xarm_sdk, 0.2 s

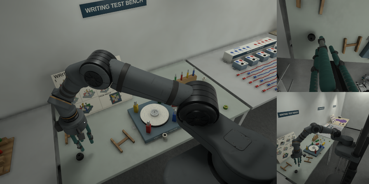R 500 389 90, 0 -1 -100, 80 -61 0, 46. Base. Camera -23 296 786, 70 -27 -66, -42 -90 -7
arm.set_servo_cartesian([500.3, 389.2, 89.9, 179.8, 0.3, 52.7])
arm.set_gripper_position(307)
base.move(0.0, 0.0, 0.0)

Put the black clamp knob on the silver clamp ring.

arm.set_servo_cartesian([497.2, 427.8, 73.9, 180.0, 0.0, 53.4])
base.move(0.0, -0.1, 0.0)
